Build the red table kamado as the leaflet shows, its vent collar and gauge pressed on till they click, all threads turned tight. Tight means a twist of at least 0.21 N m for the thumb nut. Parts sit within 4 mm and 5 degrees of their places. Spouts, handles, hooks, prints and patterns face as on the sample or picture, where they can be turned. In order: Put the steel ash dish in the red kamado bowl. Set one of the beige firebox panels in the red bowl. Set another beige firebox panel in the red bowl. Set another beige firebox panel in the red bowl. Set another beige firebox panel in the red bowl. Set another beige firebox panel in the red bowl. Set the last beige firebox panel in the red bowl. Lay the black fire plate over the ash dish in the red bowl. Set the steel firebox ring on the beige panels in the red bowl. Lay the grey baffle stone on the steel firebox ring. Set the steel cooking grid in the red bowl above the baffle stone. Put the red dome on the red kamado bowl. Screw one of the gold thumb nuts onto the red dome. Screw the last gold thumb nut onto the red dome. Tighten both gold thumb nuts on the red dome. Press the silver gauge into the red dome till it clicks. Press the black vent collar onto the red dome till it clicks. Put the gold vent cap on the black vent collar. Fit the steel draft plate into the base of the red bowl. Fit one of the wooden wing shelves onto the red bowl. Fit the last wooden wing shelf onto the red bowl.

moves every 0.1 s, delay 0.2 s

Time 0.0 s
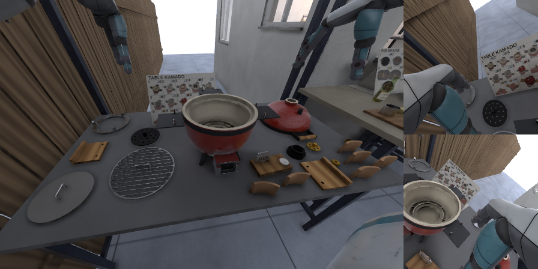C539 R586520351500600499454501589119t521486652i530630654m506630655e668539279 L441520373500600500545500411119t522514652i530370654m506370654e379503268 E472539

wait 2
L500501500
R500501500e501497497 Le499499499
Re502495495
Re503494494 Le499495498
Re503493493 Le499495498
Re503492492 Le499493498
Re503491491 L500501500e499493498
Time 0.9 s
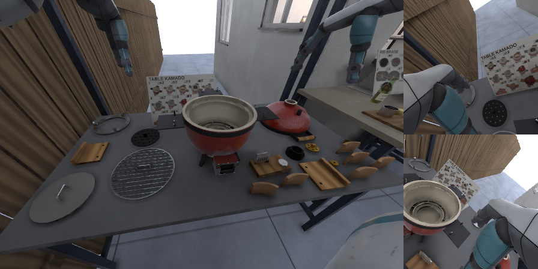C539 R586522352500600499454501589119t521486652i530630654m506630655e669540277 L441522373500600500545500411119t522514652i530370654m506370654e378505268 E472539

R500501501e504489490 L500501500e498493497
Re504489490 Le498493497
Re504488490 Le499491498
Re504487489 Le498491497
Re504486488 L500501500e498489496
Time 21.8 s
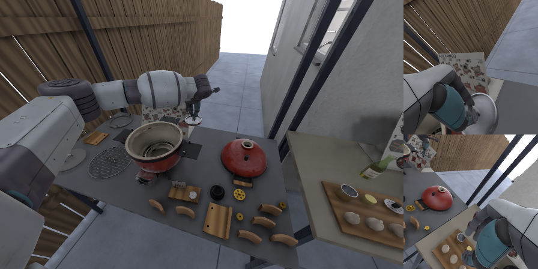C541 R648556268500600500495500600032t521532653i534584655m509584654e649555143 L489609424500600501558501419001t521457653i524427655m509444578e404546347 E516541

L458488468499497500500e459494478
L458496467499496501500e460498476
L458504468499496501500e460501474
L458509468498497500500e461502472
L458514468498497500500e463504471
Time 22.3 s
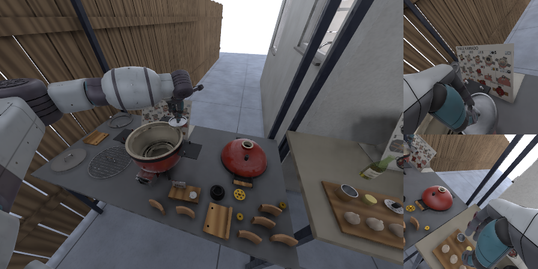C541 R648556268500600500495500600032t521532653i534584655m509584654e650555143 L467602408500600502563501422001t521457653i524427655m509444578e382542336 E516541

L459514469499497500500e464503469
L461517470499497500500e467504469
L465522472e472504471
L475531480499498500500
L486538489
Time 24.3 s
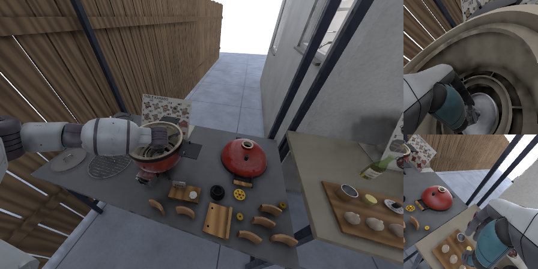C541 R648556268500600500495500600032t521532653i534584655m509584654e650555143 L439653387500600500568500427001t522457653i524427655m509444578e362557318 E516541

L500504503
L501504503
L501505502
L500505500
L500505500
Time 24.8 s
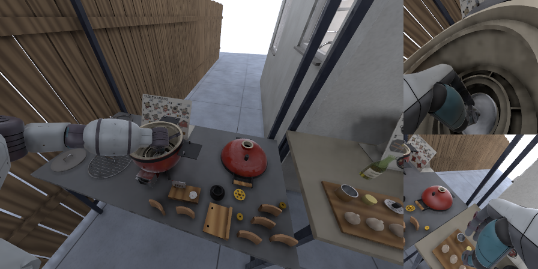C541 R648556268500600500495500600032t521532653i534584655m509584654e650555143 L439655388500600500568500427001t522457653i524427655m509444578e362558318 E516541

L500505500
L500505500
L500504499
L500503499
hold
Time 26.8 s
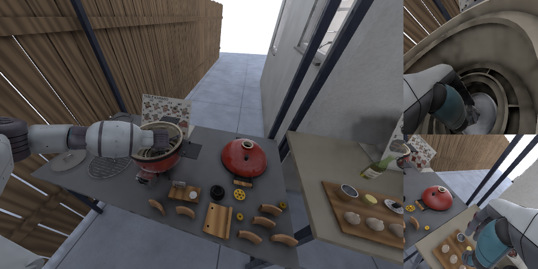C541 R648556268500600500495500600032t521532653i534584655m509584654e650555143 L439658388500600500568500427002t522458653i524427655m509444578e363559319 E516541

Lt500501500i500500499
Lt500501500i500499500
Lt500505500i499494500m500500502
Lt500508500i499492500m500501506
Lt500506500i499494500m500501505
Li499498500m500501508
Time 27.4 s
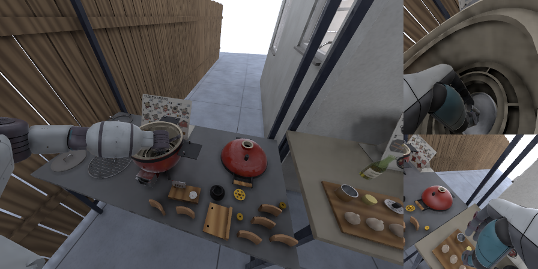C541 R648556268500600500495500600032t521532653i534584655m509584654e650555143 L439659388500600500568500427007t521461653i524423655m509444579e363560319 E516541

Lm500499505
Lm500499505
Lm500500503
Lm500500503
hold
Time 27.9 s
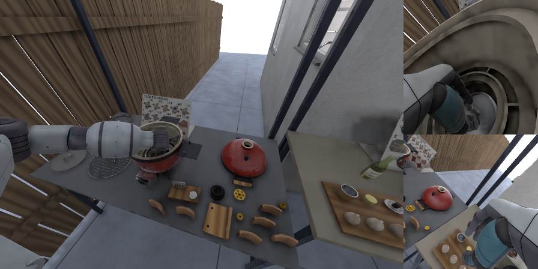C541 R648556268500600500495500600032t521532653i534584655m509584654e650555143 L439659388500600500568500427015t521467653i523418655m509445588e363560319 E516541

L500499501m500500502
L500494500
L500487500m500501502
L503478499500503500500
L507470496500508499500
L510469495499511499500
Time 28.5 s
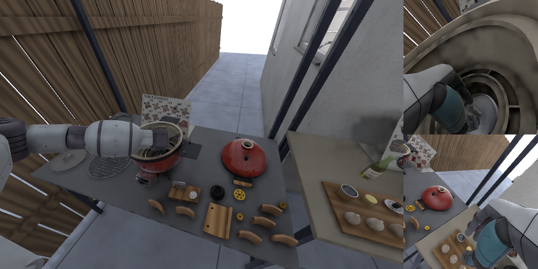C541 R648556268500600500495500600032t521532653i534584655m509584654e650555143 L439656388500600500568500427015t521467653i523418655m509446592e362559318 E516541

L512473494499513499500e492486494
L512480495499512499500
L508486497499509500500
L504493498499505500500
hold
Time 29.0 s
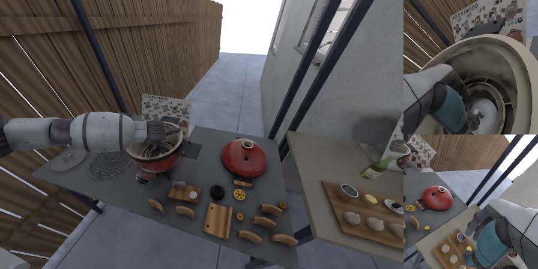C541 R648556268500600500495500600032t521532653i534584655m509584654e650555143 L444641386501600499553499415014t521467653i523418655m509446593e358553315 E516541

hold
hold
Lt500501501i500497501m500500501
Lt500512503i500484503m499499515
Lt500529502i503472502m498479543
Lt500539499i507464499m496445556
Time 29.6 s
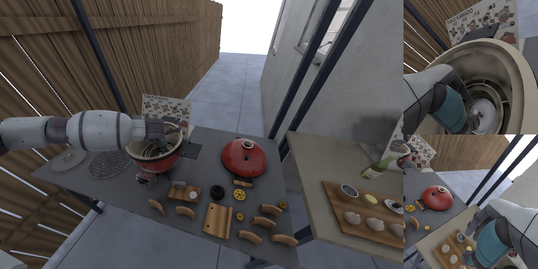C541 R648556268500600500495500600032t521532653i534584655m509584654e650555143 L445639385501600498549498413017t521468654i523415655m509446594e357552314 E516541

Lt500534496i507469496m501431542
Li508481496m503448517
Lm503473501
Lm501490499
hold
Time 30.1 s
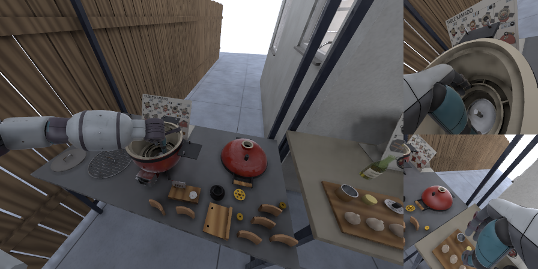C541 R648556268500600500495500600032t521532653i534584655m509584654e650555143 L445640385501600498549498413118t521512652i532371654m509376656e357552314 E516541

L500500500500501500500t500495501i500503501m500501500
L500496500500503500500t500491501i500508501m500505500
L500490500500505500500t500489501i500511501m500508500
L500481500499509499500t500490500i500511500m500510500
L500474500499513499500t500490500i500510500m500511500
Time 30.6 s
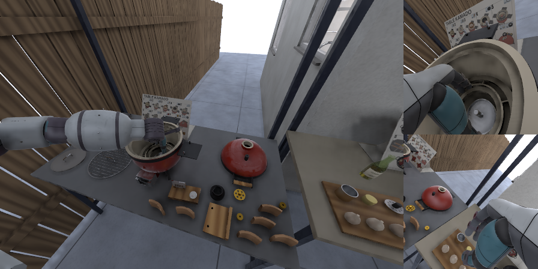C541 R648556268500600500495500600032t521532653i534584655m509584654e650555143 L446638385501600498546498411111t521506653i534376654m509374655e357552314 E516541

L500468501499517499500t500490500i500510500m500511500
L500466500498519499500t500489500i500511500m500511500
L501465500498519499500t500489500i500511500m500510500
L502467499498519499500t500489500i500511500m500510500e490486486
L506470498499519500500t500490500i500511500m500511500
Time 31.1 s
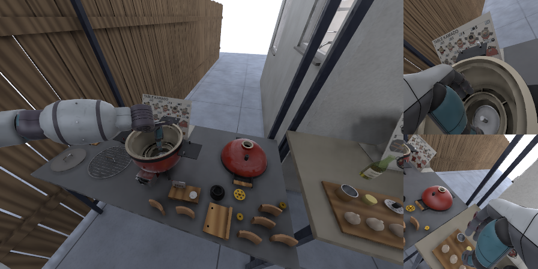C541 R648556268500600500495500600032t521532653i534584655m509584654e650555143 L446623385501600496519496402077t521490653i533394654m509391655e350546307 E516541

L510474496499519500500t500491500i500511500m500511500
L511481495498517499500t500491500i500511500m500511500
L512485495498514499500t500491500i500506500m500511500
L510490496499511500500t500492500i500505500m500505500
L508494497499508500500t500498500i500504500m500505500
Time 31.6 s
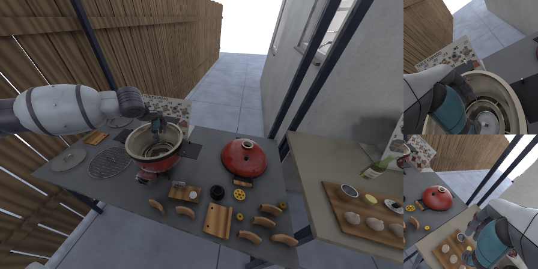C541 R648556268500600500495500600032t521532653i534584655m509584654e650555143 L450609383499600493485493401045t521475653i533411655m509408655e346541302 E516541

L504497498t500497500i500503500m500504500
Lm500503500
L500500499500500500500t500501500
L500500500t500499500
hold
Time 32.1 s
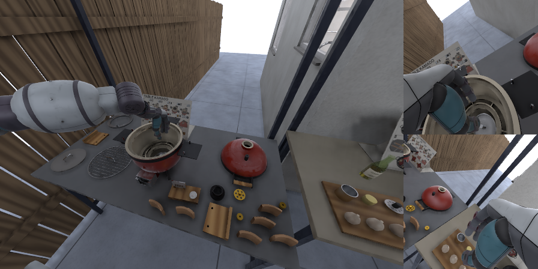C541 R648556268500600500495500600032t521532653i534584655m509584654e650555143 L453606381498600492476492403033t521469653i533416655m509415655e347541302 E516541

L502499499500502500500
L505498498499505500500
L510496496499508500500
L514494494499511500500
L519493491499515500500
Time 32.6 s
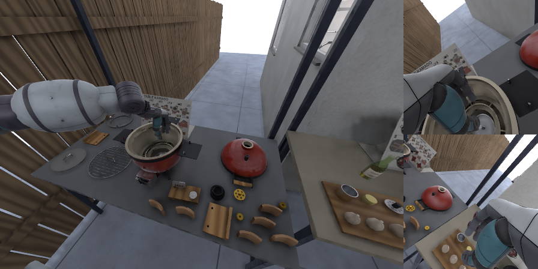C541 R648556268500600500495500600032t521532653i534584655m509584654e650555143 L454606381497600492471492405032t521468653i533416655m509415655e347541302 E516541

L524493488499517500500
L527494486498518500500e509496512
L530496486498519501500e510495515
L531498486499519501500
L532500484498519501500
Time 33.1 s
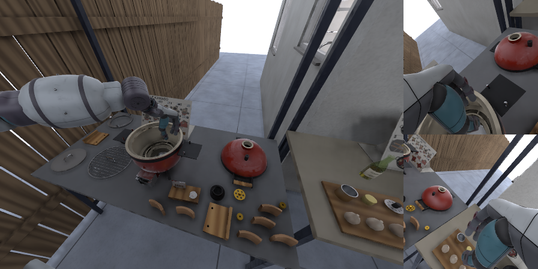C541 R648556268500600500495500600032t521532653i534584655m509584654e650555143 L466603375494599491444489418032t521468653i533416655m509415655e350540306 E516541

L532499484498519500500
L533500484499519500500
L533500484499519501500e519498521
L533500484498519501500e521497522
L533500485498519501500e524498523
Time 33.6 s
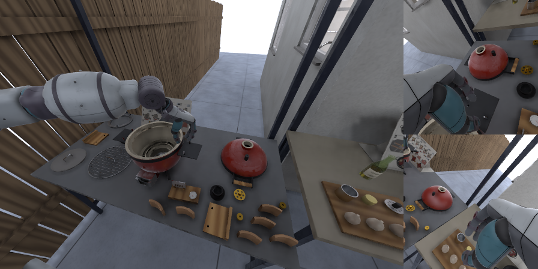C541 R648556268500600500495500600032t521532653i534584655m509584654e650555143 L483602365489599493419487443032t521468653i533416655m509415655e358540316 E516541

L533501484499519501500e523500522
L532499484500519501500e526500522
L532499484499519501500e527500522
L532500484499519501500e529500522
L533501484499518501500e532501522
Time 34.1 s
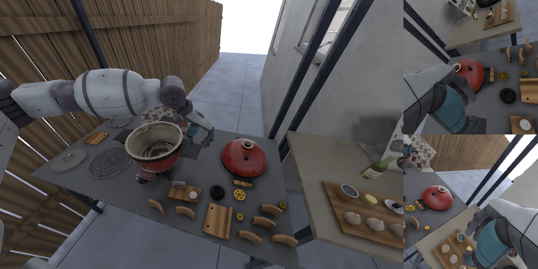C541 R648556268500600500495500600032t521532653i534584655m509584654e650555143 L501602356484599496404484476032t521468653i533416655m509415655e371539328 E516541

L532502483500518501500e531502520
L532503484500519501500e534502520
L531506484500519501500e535503519
L530507484500519501500
L530507484500519501500
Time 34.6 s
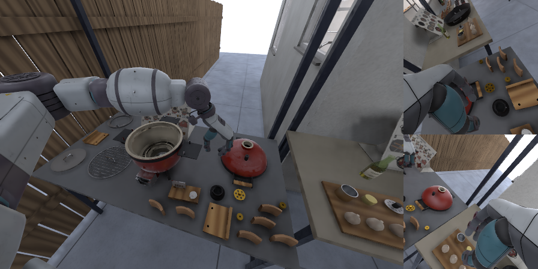C541 R648556268500600500495500600032t521532653i534584655m509584654e650555143 L518603348481598502402481511032t521468653i533416655m509415655e389539340 E516541

L530509485500519502500
L529511485500519502500
L528512485500519501500e538505512
L528514485501519501500e538505511
L527514485501519501500e539507510
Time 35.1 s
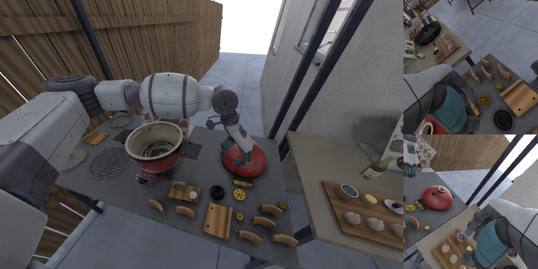C541 R648556268500600500495500600032t521532653i534584655m509584654e650555143 L534608339480598510413478545032t521468653i533416655m509415655e409543348 E516541

L527517485501518501500e539511508
L527517486501518501500e539510506
L526518487501519501500e539511504
L525521486501519501500e538512503
L525522486501519501500e538512502
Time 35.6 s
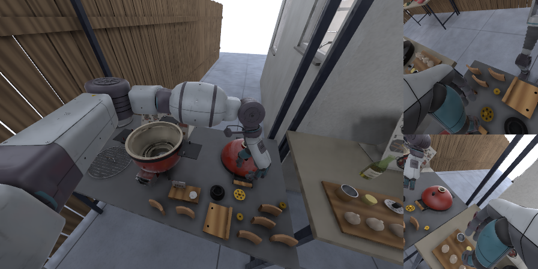C541 R648556268500600500495500600032t521532653i534584655m509584654e650555143 L549617331483597518435475572032t521468653i533416655m509415655e430547353 E516541

L525521486501519500500e539512500
L526520487501519500500
L525521487502519500500
L525522486502519500500
L524522486502519501500
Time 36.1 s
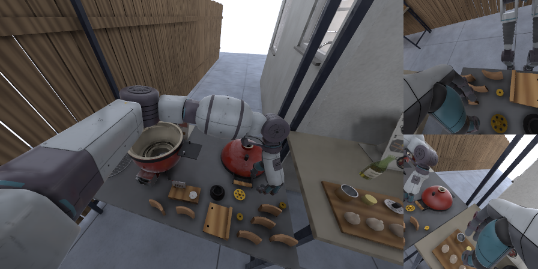C541 R648556268500600500495500600032t521532653i534584655m509584654e650555143 L563628324490596525465473590032t521468653i533416655m509415655e452554353 E516541

L525522487502519500500e538508493
L525521487502519500500
L524521487501519500500
L524522486501519500500
L523520488502518500500
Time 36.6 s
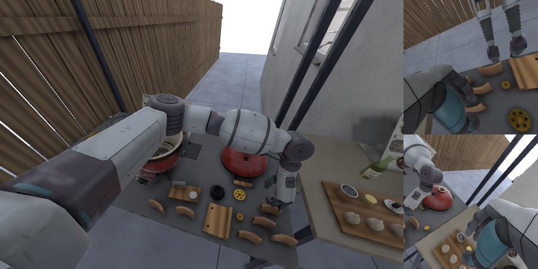C541 R648556268500600500495500600032t521532653i534584655m509584654e650555143 L577640317500595530499470595032t521468653i533416655m509415655e472560349 E516541

L522518489502516499500e530506489
L517514491501512499500
L511510493501509500500
L505505497501505500500
L502501499
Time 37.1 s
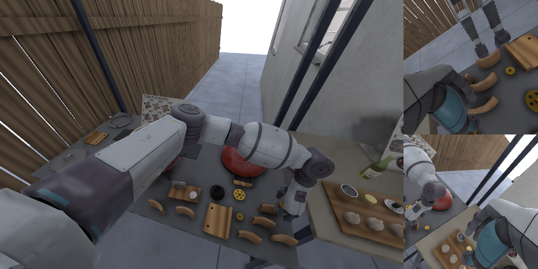C541 R648556268500600500495500600032t521532653i534584655m509584654e649555143 L588650311509595531526468591032t521468653i533416655m509415655e489565343 E516541

hold
L500500500
hold
L497504501
L493509503
L490515505500501500500
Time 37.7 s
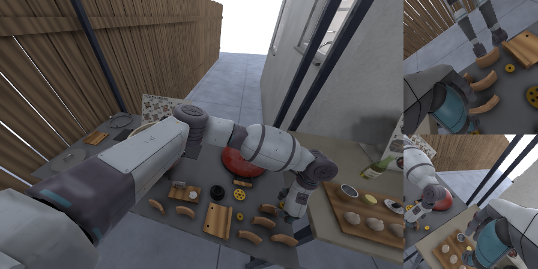C541 R648556268500600500495500600032t521532653i534584655m509584654e650555143 L589651310510595531528467590032t521468653i533416655m509415655e491566342 E516541

L490518506
L492520503e494508500
L496519501e498507499
L499516501
L500514500
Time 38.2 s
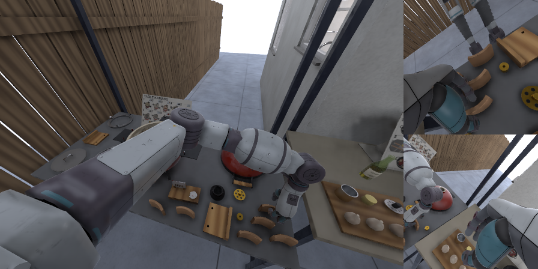C541 R648556268500600500495500600032t521532653i534584655m509584654e650555143 L585659312510595531529467590032t521468653i533416655m509415655e488569342 E516541

L500509500
hold
hold
Lt500497500i500502500m500503500
Lt500495500i500505500m500505500
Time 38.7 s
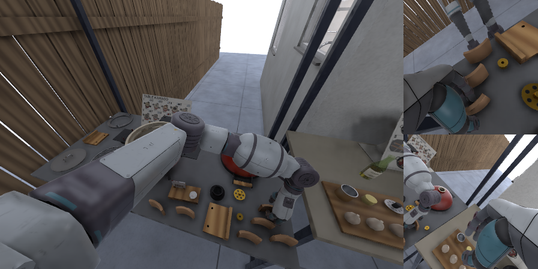C541 R648556268500600500495500600032t521532653i534584655m509584654e650555143 L584665313510595531529467590032t521468653i533416655m509415655e488573341 E516541

Lt500495500m500505500
Lt500496500i500505500m500505500
Lt500496500i500505500m500505500
Lt500496500i500505500m500505500
Lt500496500i500505500m500505500
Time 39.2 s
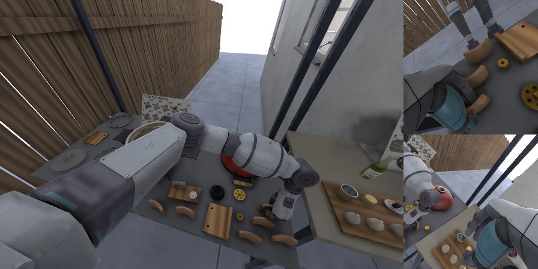C541 R648556268500600500495500600032t521532653i534584655m509584654e650555143 L584665313510595531529467590020t522463653i533422655m509422655e488573341 E516541

Lt500495500i500505500m500506500
Lt500498499i500501499m500501499
Lt500492497i499503498m500503497
Lt501485495i499506497m500506496
Lt502483495i499508498m500508497
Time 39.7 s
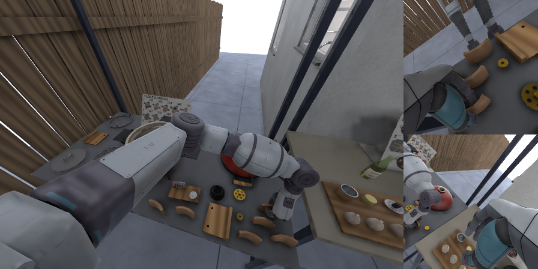C541 R648556268500600500495500600032t521532653i534584655m509584654e650555143 L584665313510595531529467590013t522460653i534426655m509426655e488573341 E516541

Li499508498
hold
hold
L500492500
L498483501
